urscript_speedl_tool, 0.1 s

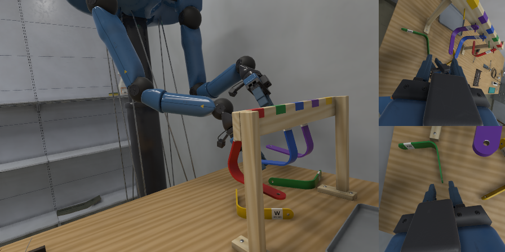R 212 234 700, 47 84 -28, -52 0 -85, 34. L 257 52 752, 11 71 -69, -63 -49 -60, 48. Base. Camera 1078, -1 12 99, 100 9 0

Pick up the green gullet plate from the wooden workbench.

speedl(in_tool([-0.009, 0.001, 0.124, -0.02, 0.00, 0.04]), a=5) # right
rq_move(163) # right
speedl(in_tool([0.000, 0.000, 0.000, 0.00, 0.00, 0.00]), a=5) # left
rq_move(125) # left
set_base([0.000, 0.000, 0.00])
